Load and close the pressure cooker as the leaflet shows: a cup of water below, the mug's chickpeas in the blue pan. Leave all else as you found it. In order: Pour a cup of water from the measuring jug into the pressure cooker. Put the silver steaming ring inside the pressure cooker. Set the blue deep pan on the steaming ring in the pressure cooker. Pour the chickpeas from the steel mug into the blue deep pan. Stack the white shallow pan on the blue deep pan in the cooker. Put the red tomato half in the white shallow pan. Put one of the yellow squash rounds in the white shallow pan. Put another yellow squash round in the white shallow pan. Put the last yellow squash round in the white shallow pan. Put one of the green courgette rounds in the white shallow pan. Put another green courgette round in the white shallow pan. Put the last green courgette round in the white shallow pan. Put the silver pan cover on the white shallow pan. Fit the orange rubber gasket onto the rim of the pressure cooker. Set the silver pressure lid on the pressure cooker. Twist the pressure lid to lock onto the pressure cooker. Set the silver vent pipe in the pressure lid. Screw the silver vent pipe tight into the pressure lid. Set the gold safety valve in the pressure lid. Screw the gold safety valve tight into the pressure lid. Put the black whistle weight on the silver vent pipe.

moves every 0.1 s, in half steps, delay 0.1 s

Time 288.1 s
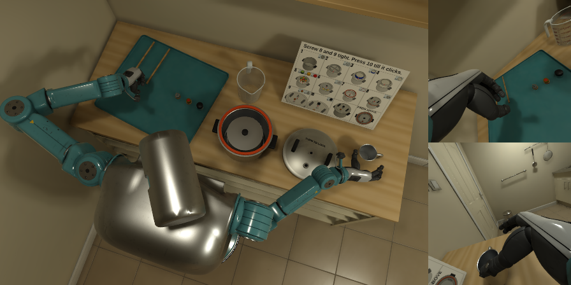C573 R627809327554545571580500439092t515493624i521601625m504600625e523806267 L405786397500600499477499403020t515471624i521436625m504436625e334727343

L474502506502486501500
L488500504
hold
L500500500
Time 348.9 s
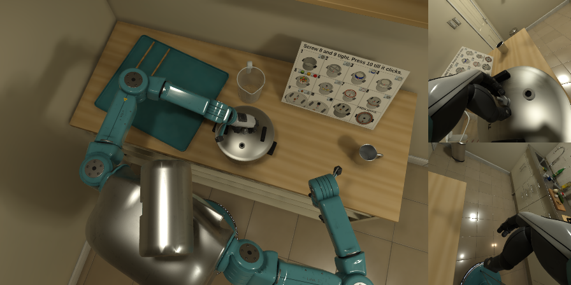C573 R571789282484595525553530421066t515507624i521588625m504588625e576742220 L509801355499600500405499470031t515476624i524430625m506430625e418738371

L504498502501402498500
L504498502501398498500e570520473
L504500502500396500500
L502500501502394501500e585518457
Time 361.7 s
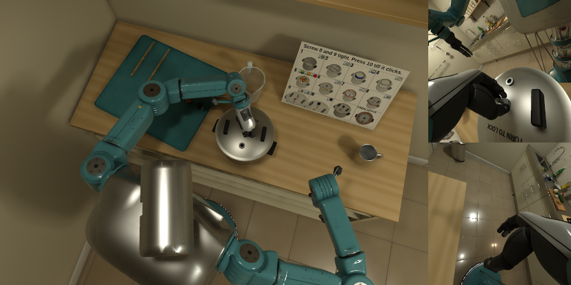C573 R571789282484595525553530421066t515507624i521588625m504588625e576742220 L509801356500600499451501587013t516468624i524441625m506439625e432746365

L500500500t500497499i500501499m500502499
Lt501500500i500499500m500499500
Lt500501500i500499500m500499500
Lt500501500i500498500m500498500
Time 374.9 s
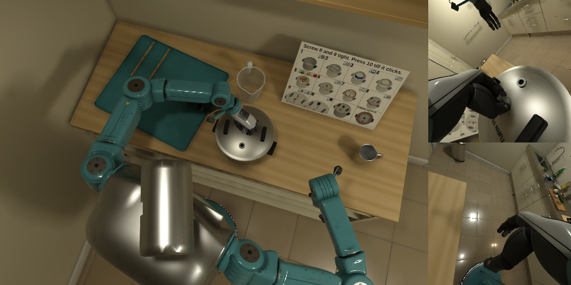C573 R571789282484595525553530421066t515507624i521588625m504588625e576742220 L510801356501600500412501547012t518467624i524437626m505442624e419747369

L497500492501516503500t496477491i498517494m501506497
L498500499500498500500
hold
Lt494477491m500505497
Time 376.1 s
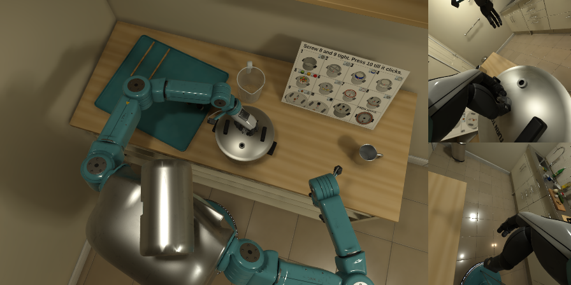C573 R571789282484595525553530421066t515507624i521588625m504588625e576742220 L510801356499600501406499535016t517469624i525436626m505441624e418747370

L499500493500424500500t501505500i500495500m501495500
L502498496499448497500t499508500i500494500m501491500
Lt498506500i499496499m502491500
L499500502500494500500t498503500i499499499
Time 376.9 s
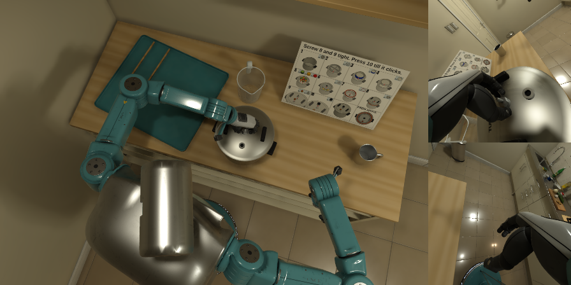C573 R571789282484595525553530421066t515507624i521588625m504588625e576742220 L509801355499600500400499491032t515476624i524430625m506429626e415745371

Lt500495500i500504500
Lt500495500i500504500m500506499
Lt500496500i500504500m500506500
Lt500496500i500504500m500505500
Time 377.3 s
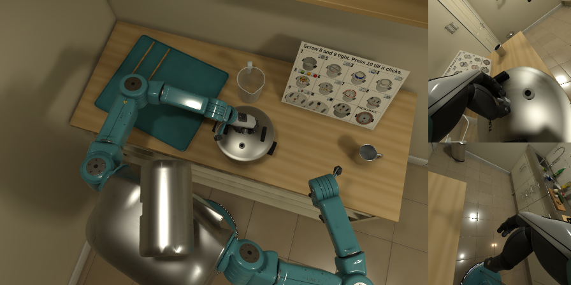C573 R571789282484595525553530421066t515507624i521588625m504588625e576742220 L510801355500600500400500491020t515470624i524435625m506436625e415745371

Lt500496500i500504500m500500499
Lt500501500i500504500m500499499
Li500504500
Lt500494498i499501499m500503499
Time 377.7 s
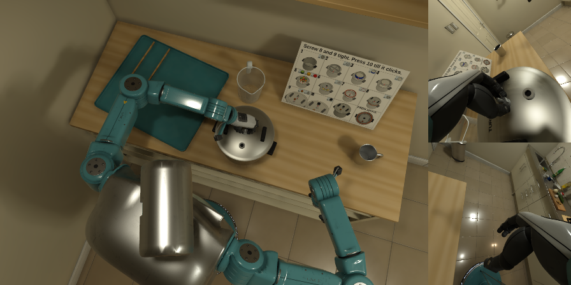C573 R571789282484595525553530421066t515507624i521588625m504588625e576742220 L510801355500600500400500491018t516470625i524439625m506435625e415745371

Lt501480494i498507497m500509497
Lt503469488i498513495m499514494
Li498514495m499514494
Lt502472488
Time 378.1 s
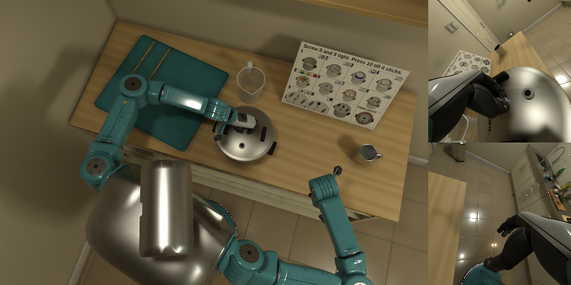C573 R571789282484595525553530421066t515507624i521588625m504588625e576742220 L509801355499600500400499491012t516466624i524440625m506437625e415745371

Lt502469486i497515494m499516493
Lt502469485
L502500501500502500500
L502500501500510500500
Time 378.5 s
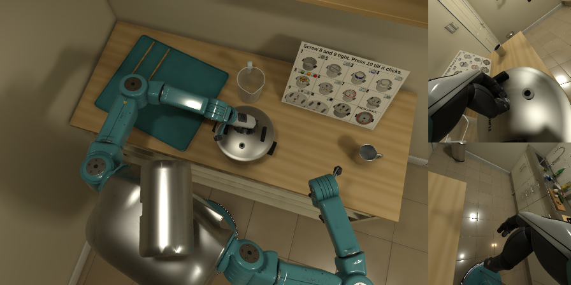C573 R571789281484595525553530421066t515507624i521588625m504588625e576742220 L509801355499600500400500491012t516465624i524440625m505438625e415745371

L501500503500520500500
L501500503500526500500
L500500500500528500500
L500500500500528500500e506492500
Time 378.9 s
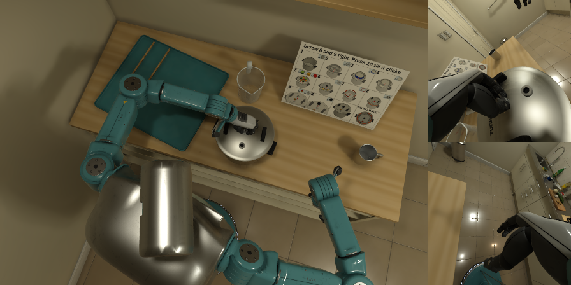C573 R571789281484595525553530421066t515507624i521588625m504588625e576742220 L509801355499600500400499505011t519465624i524440625m505438625e415745371

L500500500500528500500t497470486i497516494
L501500498500528500500
L501500498500528500500
L501500498500522500500t494470486i497517493
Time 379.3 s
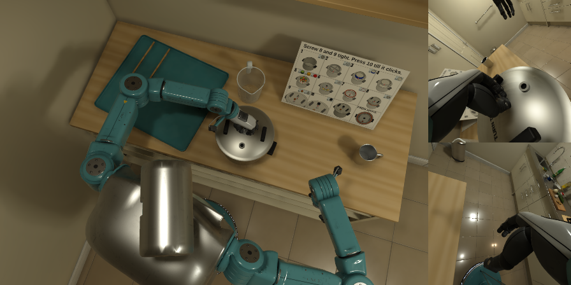C573 R571789282484595525553530421066t515507624i521588625m504588625e576742220 L510801355500600500404500527010t522465624i524439625m504440624e416744371

L499500497500516500500
L499500497499512502500t491471486
L500500500500500500500
Lt489471486i498518492
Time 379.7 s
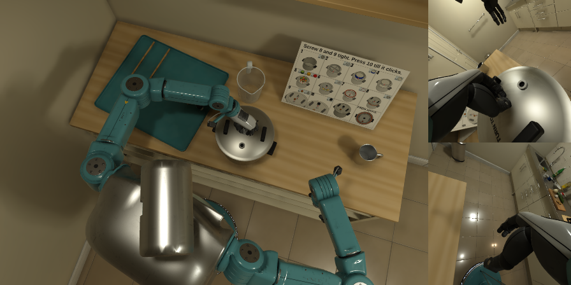C573 R571789282484595525553530421066t515507624i521588625m504588625e576742220 L510801356500600501406500533010t523464624i523439625m504440624e417745370

hold
Lt488471486i498518493m502513493
hold
Lt489472486i497515494
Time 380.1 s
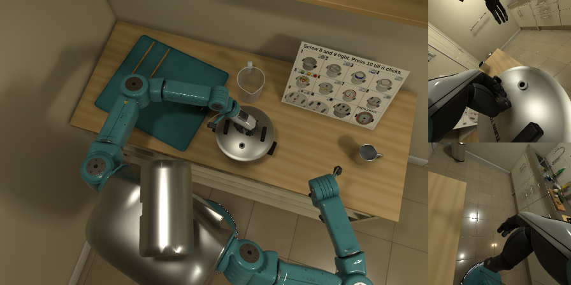C573 R571789282484595525553530421066t515507624i521588625m504588625e576742220 L509801356500600501405500532010t523464624i525439625m504440625e416745371

Lt493487495i498508497m501507497
Lt499500500i499500500m499500500
Lt499501500i499499500m499499500
Lt499501500i499498500m499498500
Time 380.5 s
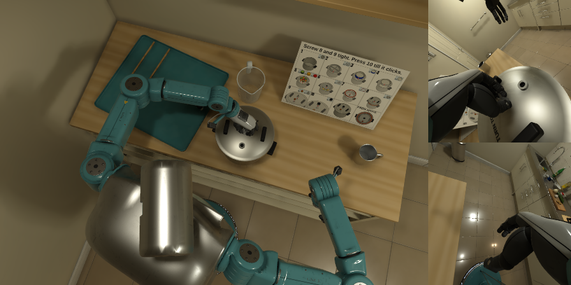C573 R571789282484595525553530421066t515507624i521588625m504588625e576742220 L510801356500600501405500532012t523466624i525438625m504439625e416745371

Lt499501500i500498500m500498500
L500500500t499503500i500497500m500497500
Lt496512500i500491500m501490500
Lt493514500m502487500
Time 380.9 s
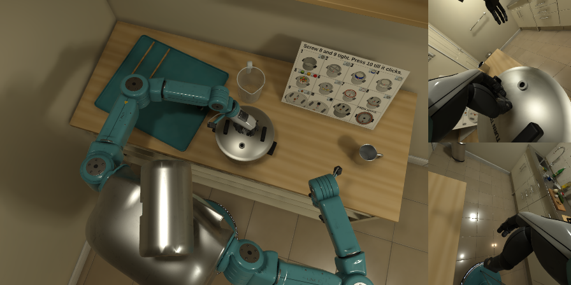C573 R571789282484595525553530421066t515507624i521588625m504588625e576742220 L510801355500600501405500532018t523468624i524435625m503436625e416745370

Lt493510500i500495500m502492500
Lt496503500m502499500
Lt498499500
Li499500500
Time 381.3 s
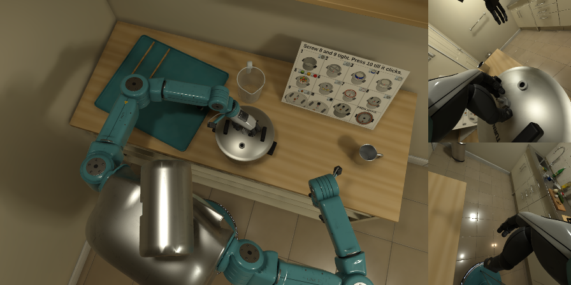C573 R571789282484595525553530421066t515507624i521588625m504588625e576742220 L510801355500600501405500532037t516479624i524429625m506427625e416745370

hold
hold
L500490500
L500474500
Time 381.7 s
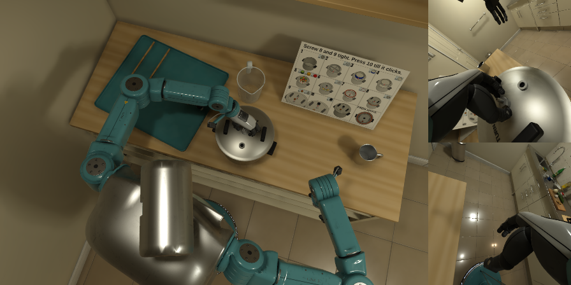C573 R571789282484595525553530421066t515507624i521588625m504588625e576742220 L510801355500600501405500532035t516478624i523429625m506428625e416745371

L499450502
L493438506500498500500
L470450525500490500500
L444476546500480500500
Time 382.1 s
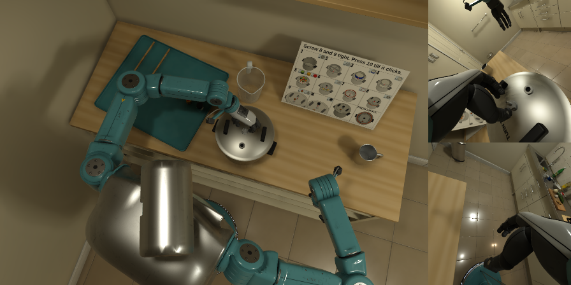C573 R571789281484595525553530421066t515507624i521588625m504588625e576742220 L508791356500600501405500531035t516478624i523429625m506428625e415741371

L427510561500476500500e423494509
L424534564497474501500
L424542564499474502500
L423540566500474500500
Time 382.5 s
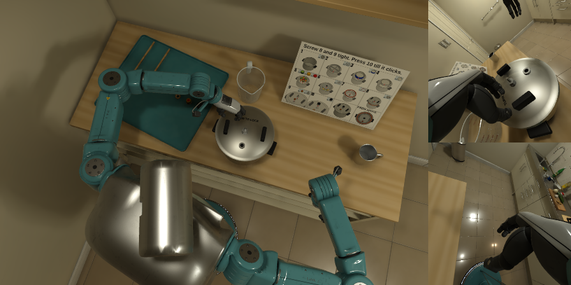C573 R571789282484595525553530421066t515507624i521588625m504588625e576742220 L494794369500600500401500514035t516478624i523429625m506428625e400739373

L420534567500472500500
L418528568500472500500
L420530567500472500500e434500486
L423538566500474500500e443502485
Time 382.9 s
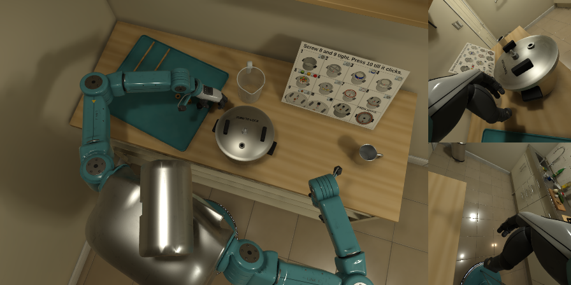C573 R571789282484595525553530421066t515507624i521588625m504588625e576742220 L477801383500600500400500494035t516478624i523429625m506428625e384742371

L426548563499474502500e452508485
L427556561499474502500
L431558558500476500500
L434560555502478501500
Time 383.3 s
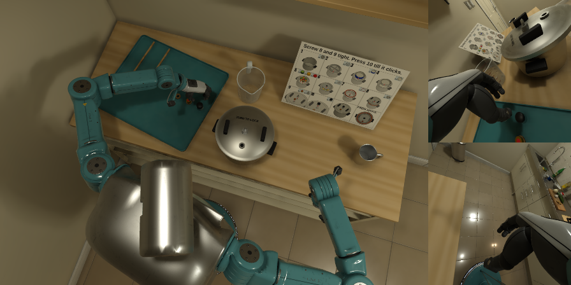C573 R571789282484595525553530421066t515507624i521588625m504588625e576742220 L459813398500600500404500473035t516478624i523429625m506428625e372745367

L441556549502480501500
L450550542500482500500
L466536529500488500500
L480522518500492500500
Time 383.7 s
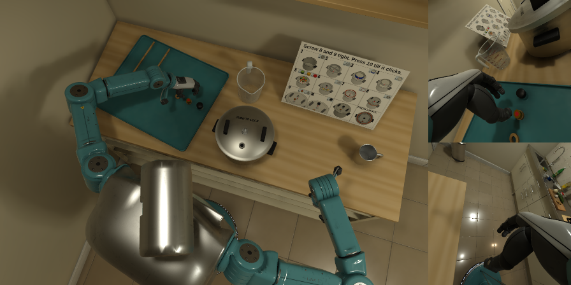C573 R571789282484595525553530421066t515507624i521588625m504588625e576742220 L449822406500600500408500462035t516478624i523429625m506428625e369748365

L490510509
hold
L500500500
hold
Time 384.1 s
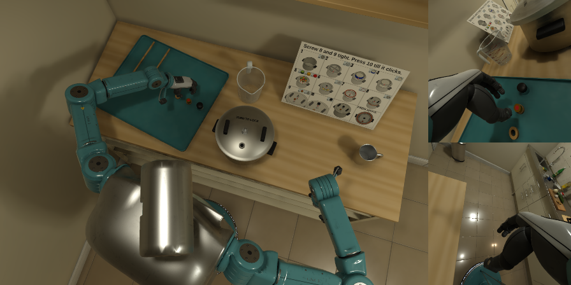C573 R571789282484595525553530421066t515507624i521588625m504588625e576742220 L447824408500600500409500459035t516478624i523429625m506428625e368749364

hold
L501510498
L501524498
L500544500
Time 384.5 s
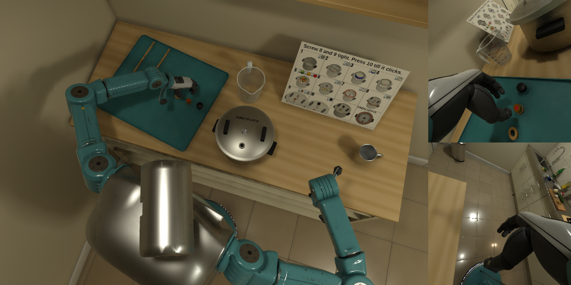C573 R571789282484595525553530421066t515507624i521588625m504588625e576742220 L447826407500600500409500460035t516478624i523429625m506428625e368749364

L500556500e522520505
L500558500
L499550502
L500540500
